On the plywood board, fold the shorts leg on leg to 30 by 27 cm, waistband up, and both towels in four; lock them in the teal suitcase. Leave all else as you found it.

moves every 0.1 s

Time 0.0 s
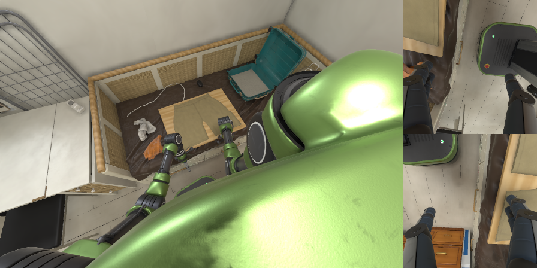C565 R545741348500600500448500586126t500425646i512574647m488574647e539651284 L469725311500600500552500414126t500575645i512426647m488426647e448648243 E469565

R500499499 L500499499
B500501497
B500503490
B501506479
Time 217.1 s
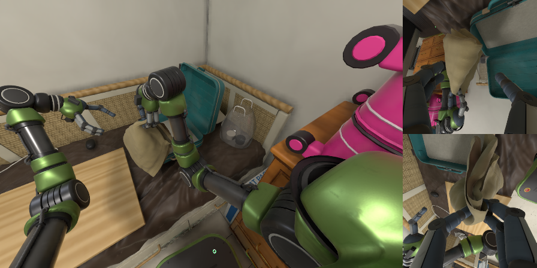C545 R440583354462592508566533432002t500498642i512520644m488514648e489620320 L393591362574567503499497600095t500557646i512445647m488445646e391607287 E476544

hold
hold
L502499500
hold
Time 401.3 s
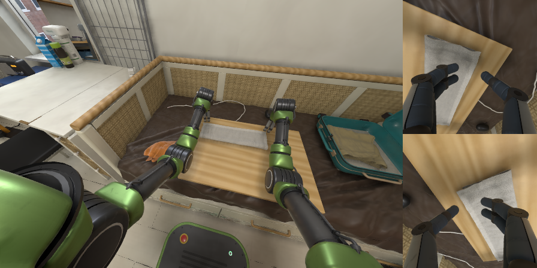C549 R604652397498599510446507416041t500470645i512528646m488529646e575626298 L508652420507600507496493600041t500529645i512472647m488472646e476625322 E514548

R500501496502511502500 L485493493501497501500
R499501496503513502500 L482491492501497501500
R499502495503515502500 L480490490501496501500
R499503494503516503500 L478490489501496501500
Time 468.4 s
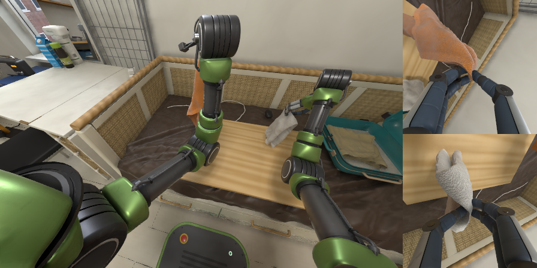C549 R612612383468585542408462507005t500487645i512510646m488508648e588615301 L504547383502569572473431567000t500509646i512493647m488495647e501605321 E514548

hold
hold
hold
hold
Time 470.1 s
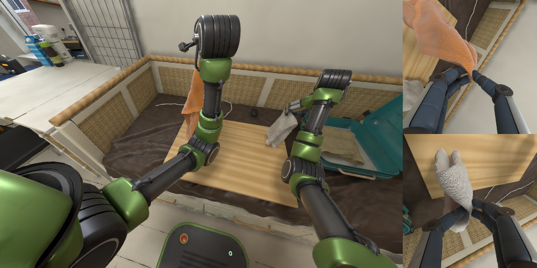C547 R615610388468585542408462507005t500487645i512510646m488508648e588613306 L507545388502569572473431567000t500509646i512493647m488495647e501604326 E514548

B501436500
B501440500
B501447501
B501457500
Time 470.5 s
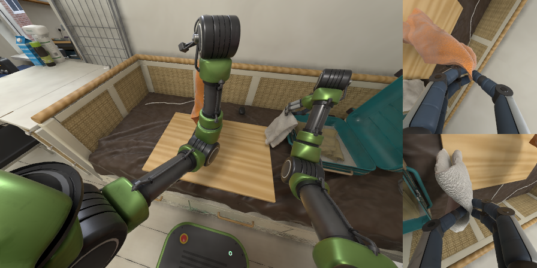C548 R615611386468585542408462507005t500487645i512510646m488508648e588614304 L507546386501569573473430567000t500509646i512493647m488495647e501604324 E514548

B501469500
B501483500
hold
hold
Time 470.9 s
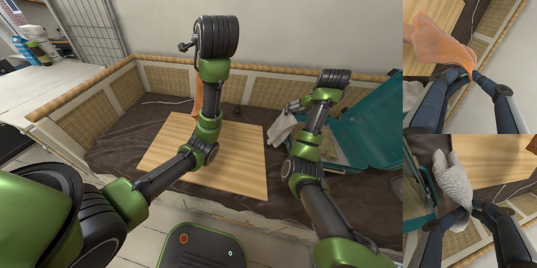C548 R614611386468585542408462507005t500487645i512510646m488508648e589614303 L506546386502569572473431567000t500509646i512493647m488495647e502604324 E514548

hold
hold
hold
hold
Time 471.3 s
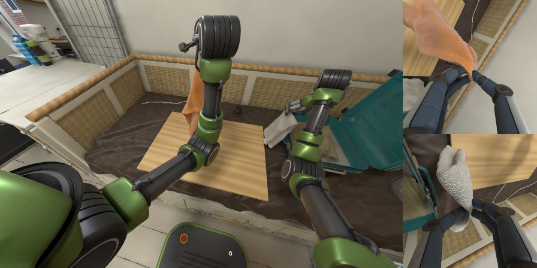C548 R614609380469585543408462509005t500487645i512510646m488508648e588612298 L506544382503569572474431567000t500509646i512493647m488495647e501602320 E514548

hold
hold
hold
hold
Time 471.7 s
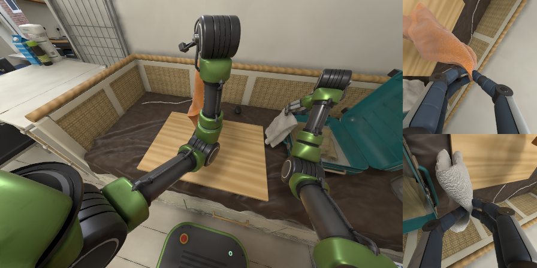C548 R614609380469585543408462509005t500487645i512510646m488508648e588612298 L506544382503569572474431567000t500509646i512493647m488495647e501602320 E514548

hold
hold
E492500
E468498
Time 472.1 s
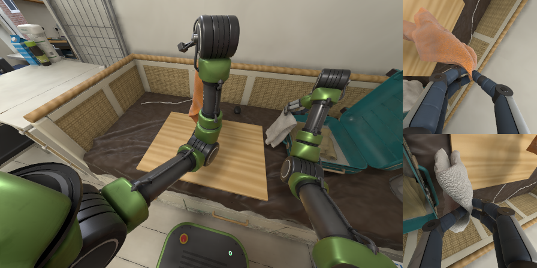C548 R613609380469585543408462508005t500487645i512510646m488508648e588612298 L505544382503569572474431567000t500509646i512493647m488495647e501602320 E513548

E435496
E406494
E394494
E403494
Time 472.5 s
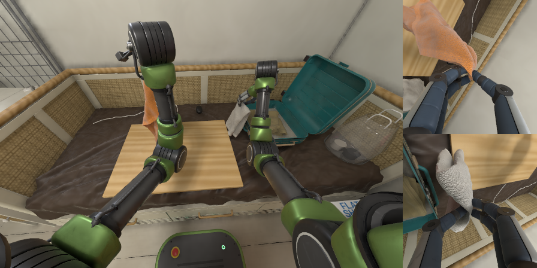C547 R559612412457585531410462478005t500487645i512510646m488508648e561615326 L456547379479569569454431555000t500509646i512493647m488495647e472605318 E492547

E433496
hold
hold
hold
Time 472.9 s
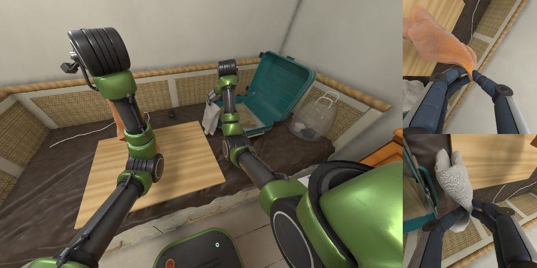C546 R516610420451585520418462458005t500487645i512510646m488508648e538613337 L424545364464569563442431543000t500509646i512493647m488495647e454604309 E482546

hold
hold
hold
hold
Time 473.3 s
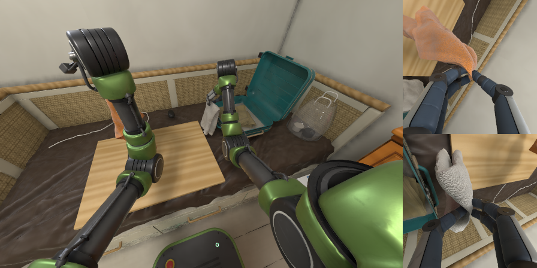C546 R515610420451585519418462457005t500487645i512510646m488508648e538613337 L423545363463569562442431542000t500509646i512493647m488495647e453604309 E482546

hold
hold
hold
hold
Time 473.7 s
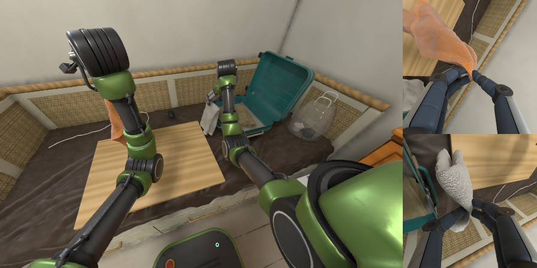C546 R515610420451585519418462457005t500487645i512510646m488508648e538613337 L423545363463569562442431542000t500509646i512493647m488495647e453604309 E482546

hold
hold
hold
hold
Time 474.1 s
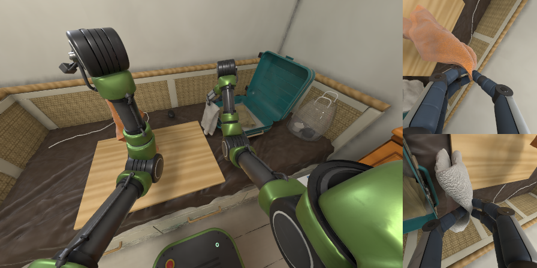C546 R515610420451585519418462457005t500487645i512510646m488508648e538613337 L423545363463569562442431542000t500509646i512493647m488495647e453604309 E482546

hold
hold
hold
hold
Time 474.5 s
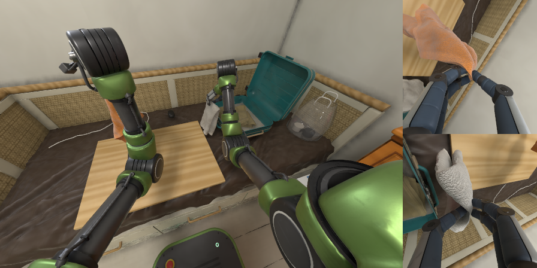C546 R515610420451585519418462457005t500487645i512510646m488508648e538613337 L423545363463569562442431542000t500509646i512493647m488495647e453604309 E482546

hold
hold
hold
hold
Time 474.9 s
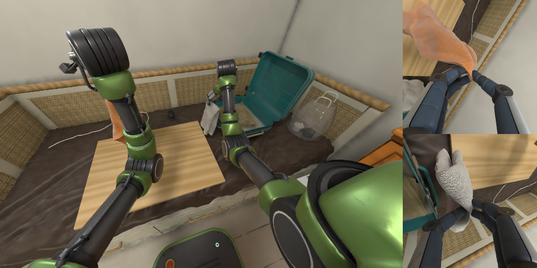C546 R515610420451585519418462457005t500487645i512510646m488508648e538613337 L423545363463569562442431542000t500509646i512493647m488495647e453604309 E482546

hold
hold
hold
hold
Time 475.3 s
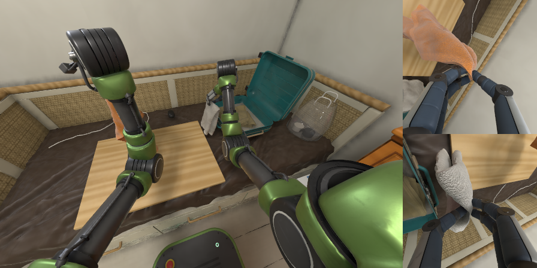C546 R515610420451585519418462457005t500487645i512510646m488508648e538613337 L423545363463569562442431542000t500509646i512493647m488495647e453604309 E482546

hold
hold
hold
hold
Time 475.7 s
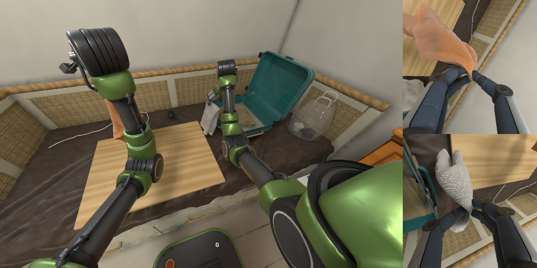C546 R515610420451585519418462457005t500487645i512510646m488508648e538613337 L423545363463569562442431542000t500509646i512493647m488495647e453604309 E482546

hold
hold
hold
hold
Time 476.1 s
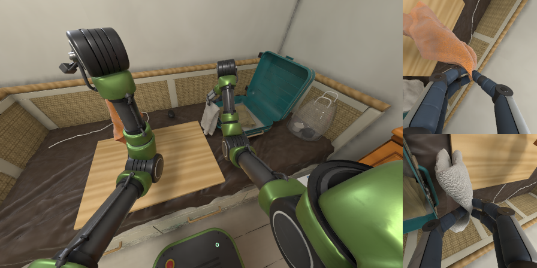C546 R515610420451585519418462457005t500487645i512510646m488508648e538613337 L423545363463569562442431542000t500509646i512493647m488495647e453604309 E482546

hold
hold
hold
hold
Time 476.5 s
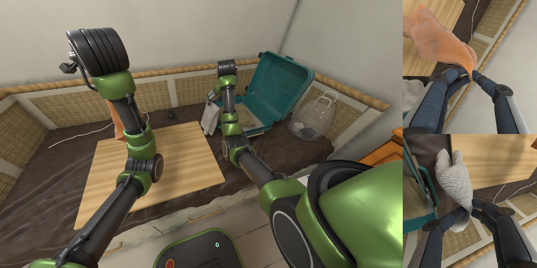C546 R515610420451585519418462457005t500487645i512510646m488508648e538613337 L423545363463569562442431542000t500509646i512493647m488495647e453604309 E482546

hold
hold
hold
hold
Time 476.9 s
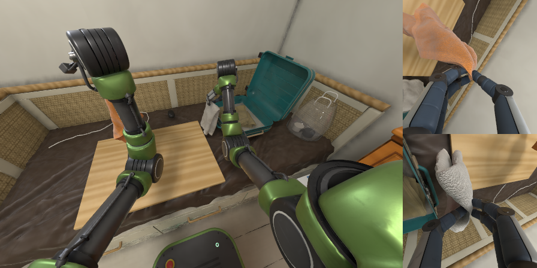C546 R515610420451585519418462457005t500487645i512510646m488508648e538613337 L423545363463569562442431542000t500509646i512493647m488495647e453604309 E482546

hold
hold
hold
hold
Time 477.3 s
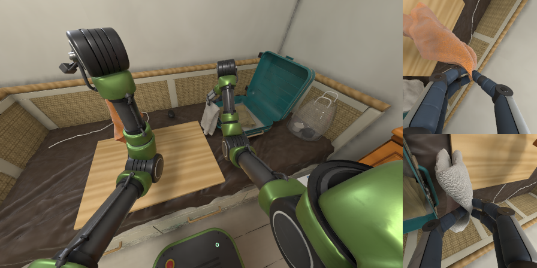C546 R515610420451585519418462457005t500487645i512510646m488508648e538613337 L423545363463569562442431542000t500509646i512493647m488495647e453604309 E482546

hold
hold
hold
hold
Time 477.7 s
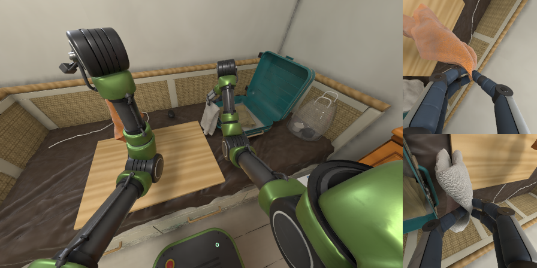C546 R515610420451585519418462457005t500487645i512510646m488508648e538613337 L423545363463569562442431542000t500509646i512493647m488495647e453604309 E482546

hold
hold
hold
hold
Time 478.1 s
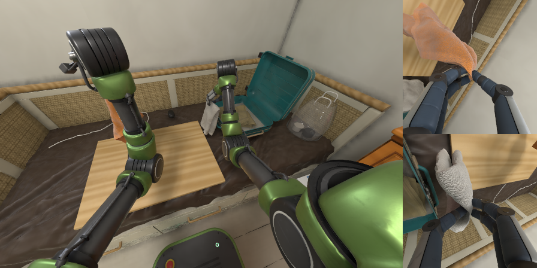C546 R515610420451585519418462457005t500487645i512510646m488508648e538613337 L423545363463569562442431542000t500509646i512493647m488495647e453604309 E482546

hold
hold
hold
hold
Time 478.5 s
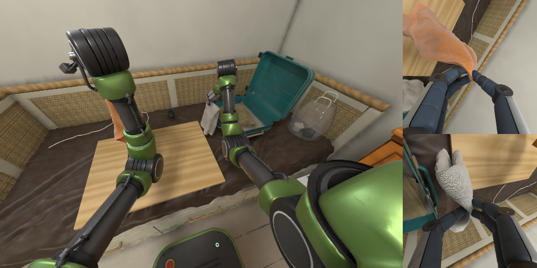C546 R515610420451585519418462457005t500487645i512510646m488508648e538613337 L423545363463569562442431542000t500509646i512493647m488495647e453604309 E482546

hold
hold
hold
hold
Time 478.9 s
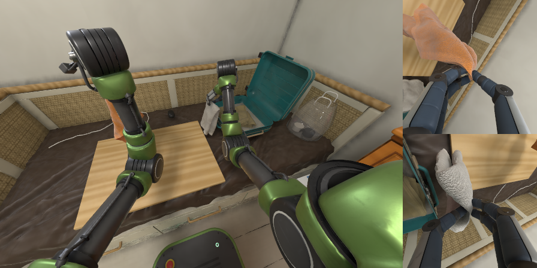C546 R515610420451585519418462457005t500487645i512510646m488508648e538613337 L423545363463569562442431542000t500509646i512493647m488495647e453604309 E482546

hold
hold
hold
hold
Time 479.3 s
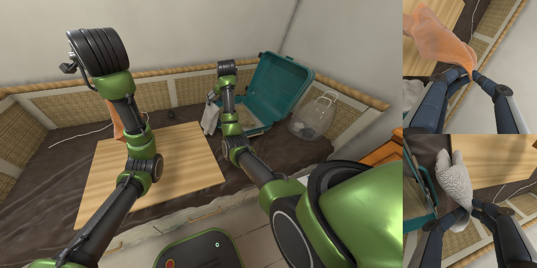C546 R515610420451585519418462457005t500487645i512510646m488508648e538613337 L423545363463569562442431542000t500509646i512493647m488495647e453604309 E482546

hold
hold
hold
R506499499
R511499500
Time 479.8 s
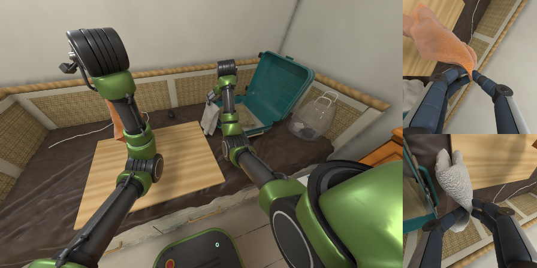C546 R515610420451585519418462457005t500487645i512510646m488508648e538613337 L423545363463569562442431542000t500509646i512493647m488495647e453604309 E482546

R517499501
R520499501
R522499501
R523499501
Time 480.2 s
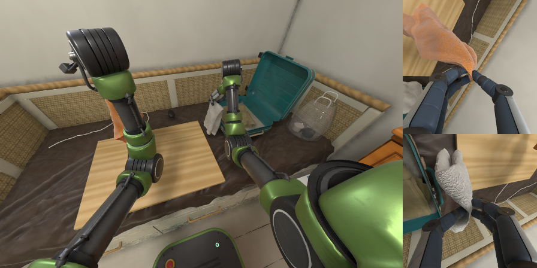C546 R521611421451585519418462457005t500487645i512510646m488508648e541613338 L423545363463569562442431542000t500509646i512493647m488495647e453604309 E482546

R524499502
R526499503
R527499504
R528499504
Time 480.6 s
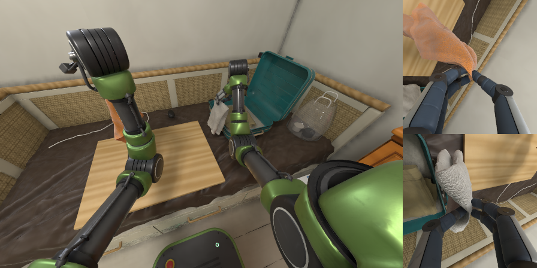C546 R528611422451585519418462457005t500487645i512510646m488508648e546613338 L423545363463569562442431542000t500509646i512493647m488495647e453604309 E482546

R528499505501500500500
R530499506
R531500507
R532501508500500500500
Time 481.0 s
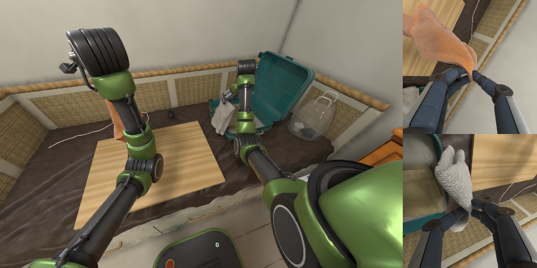C546 R539611424451585520418462457005t500487645i512510646m488508648e551612339 L423545363463569562442431542000t500509646i512493647m488495647e453604309 E482546

R532502509
R534503509
R534505509499500499500
R534506509
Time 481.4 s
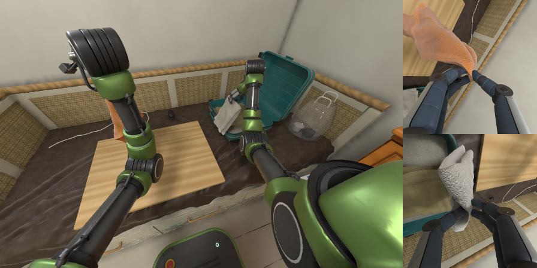C546 R550612427451585519418462457005t500487645i512510646m488508648e557610340 L423545363463569562442431542000t500509646i512493647m488495647e453604309 E482546

R534506509
R533507510500501499500
R533510510499501498500
R532513510
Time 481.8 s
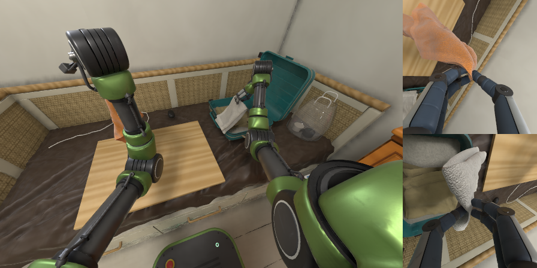C546 R560615431451585518418462458005t500487645i512510646m488508648e562607341 L423545363463569562442431542000t500509646i512493647m488495647e453604308 E482546

R532516509499501498500
R531519509500501498500
R530521508500501497500
R529522508
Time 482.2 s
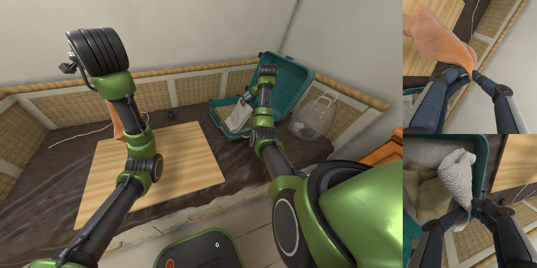C546 R571621434453587518416463459005t500487645i512510646m488508648e567605341 L423545363463569562442431542000t500509646i512493647m488495647e453604308 E482546

R527522508499500497500
R526522508499501497500m500474486
R525523507500501497500
R523524506500501497500
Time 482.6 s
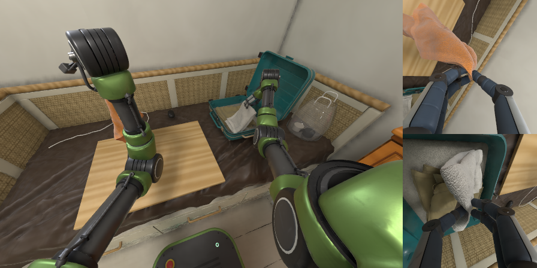C546 R579629437456588517415465460005t500487645i512510646m488508648e570602341 L423545363463569562442431542000t500509646i512493647m488495647e453604308 E482546

R523525506
R521525506500501497500
R519525505
R517524504501501497500
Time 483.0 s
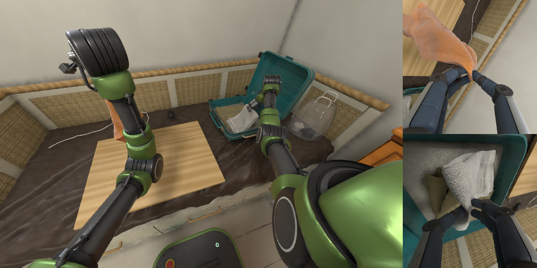C546 R586638440458589517414467460005t500487645i512510646m488508648e573601341 L423545363463569562442431542000t500509646i512493647m488495647e453604308 E482546

R515524504501501497500
R514524503501501496500
R512523503501502496500
R511523502501502496500
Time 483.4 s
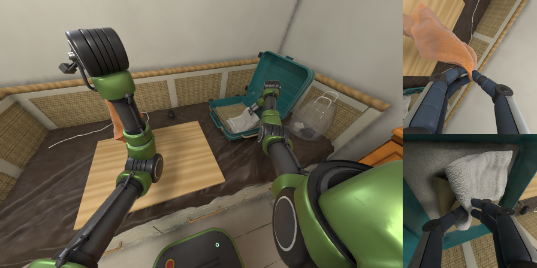C546 R591645441461590518413470461005t500487645i512510646m488508647e574600341 L423545363463569562442431542000t500509646i512493647m488495647e453604308 E482546

R510522502501502496500
R509522501
R508520501500501497500
R506520501500501497500
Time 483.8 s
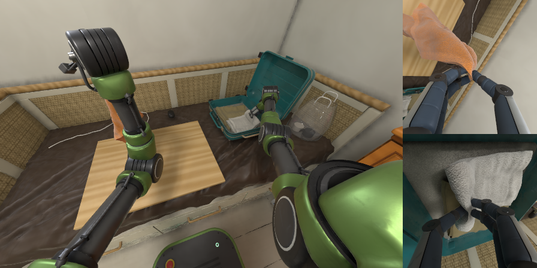C546 R594653442464591519411473462005t500487645i512510646m488508647e575599342 L423545363463569562442431542000t500509646i512493647m488495647e453604308 E482546

R505518501501501496500
R504516500
R502511499
Ri500479490
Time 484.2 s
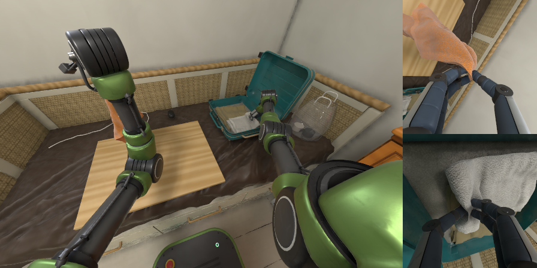C546 R596659443468593520410476463005t500487645i512510646m488508647e575597342 L423545363463569562442431542000t500509646i512493647m488495647e453604308 E482546

R500501498
hold
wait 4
R499498497
hold
